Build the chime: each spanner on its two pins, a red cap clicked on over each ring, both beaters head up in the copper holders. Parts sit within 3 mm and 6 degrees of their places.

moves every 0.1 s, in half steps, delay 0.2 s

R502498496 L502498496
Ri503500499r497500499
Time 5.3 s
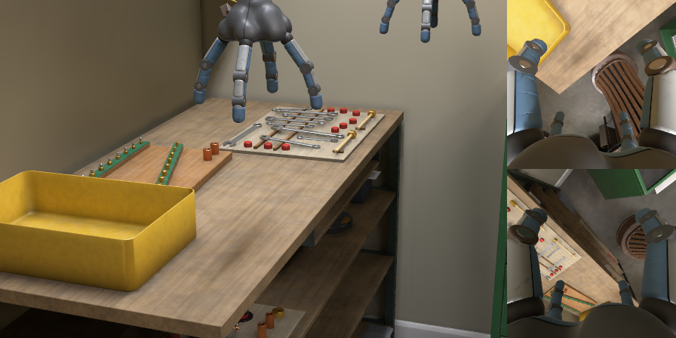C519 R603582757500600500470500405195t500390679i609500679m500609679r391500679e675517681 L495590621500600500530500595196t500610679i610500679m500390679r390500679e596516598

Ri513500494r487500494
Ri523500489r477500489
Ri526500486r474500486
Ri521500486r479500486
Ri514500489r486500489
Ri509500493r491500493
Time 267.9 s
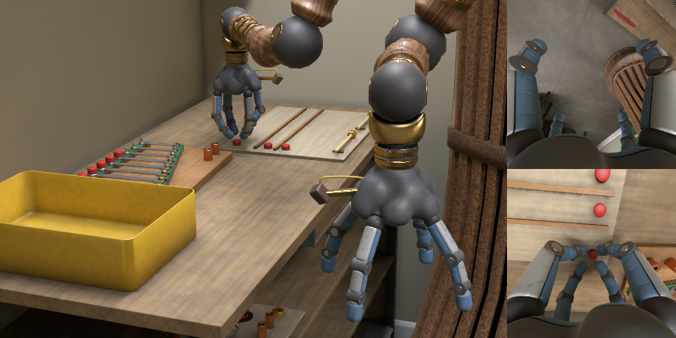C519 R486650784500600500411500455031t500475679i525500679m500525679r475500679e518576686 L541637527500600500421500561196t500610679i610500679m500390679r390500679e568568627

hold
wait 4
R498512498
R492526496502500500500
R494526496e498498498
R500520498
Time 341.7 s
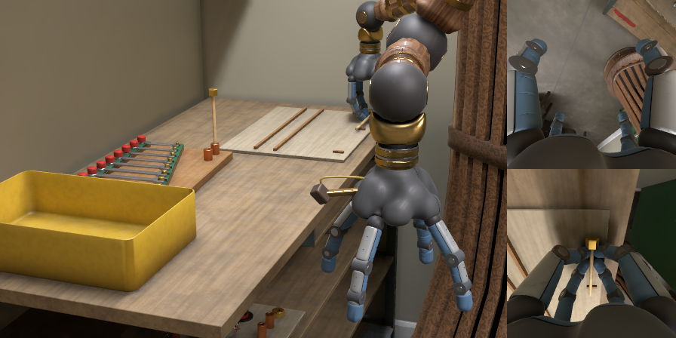C519 R579656835500600500539500408014t500484679i519500679m501518679r481500680e636543758 L541637527500600500421500561196t500610679i610500679m500390679r390500679e568568627

Rt500508496i491500495m499491495r509500495
Rt500512494i485499493m499485492r515500491
Rt500512493i484499491m499483490r516501490
Rt500511494i486497493r513502493
Rm497485491r510503494
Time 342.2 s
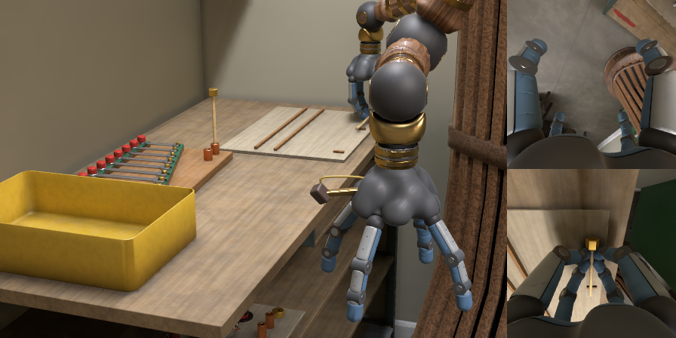C519 R579656835500600500539500408009t500486678i515502678m502515678r487498677e636543758 L541637528500600500421500561196t500610679i610500679m500390679r390500679e568568627

Ri487495493
Rr510504494
Rt500509495i488494493m497487492r509505495
Rt500508495i489494494m497488493r507505496
R500496498t500507496i490494495m496489494r506505497
R498478496i491493495m496490495r506506497
R494454494502500500500i492493495m496491495r505506497
R481436479510496501500e531486478
R462428462518490503500t501506497i492493496r505506497e538490460
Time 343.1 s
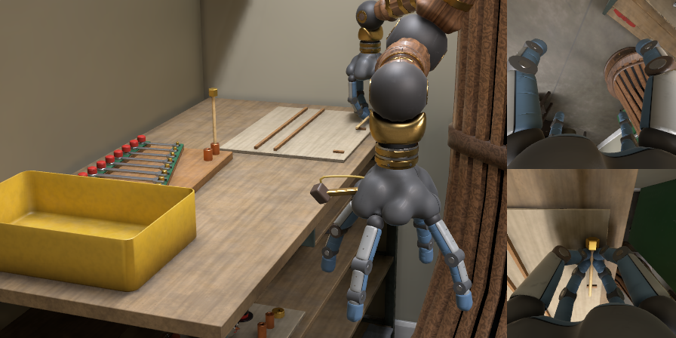C519 R579654834500600500539500408009t500486678i515502678m502514678r486498678e637542758 L541636528500600500421500561196t500610679i610500679m500390679r390500679e568568627

R450424451522488503500t501506497m496491495e538492458
R445424449522488503500e532498456
R443424449522486505500i492493496m495492496e517524439
R443424449522486505500e511528441
R443426449522488503500t501507497e512514457
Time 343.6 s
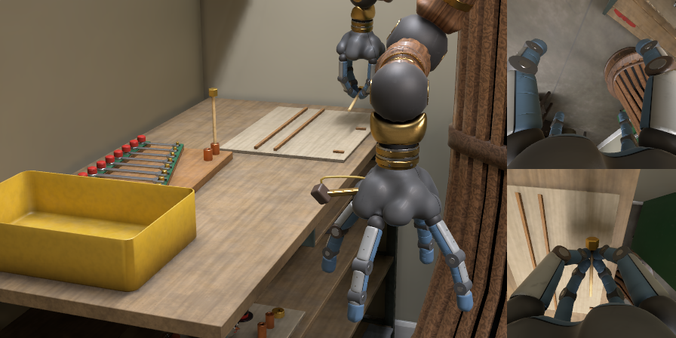C519 R569635825498599516546515413009t500486678i515501678m502514678r486499677e646539748 L542637527500600500421500561196t500610679i610500679m500390679r390500679e568568627

R445426447524488503500e512502471
R441430445524486503500e509502474
R437436443524486503500e503508480
R433444440526486505500e497514482
R429454436526484505500t501507496r504506498e491520482
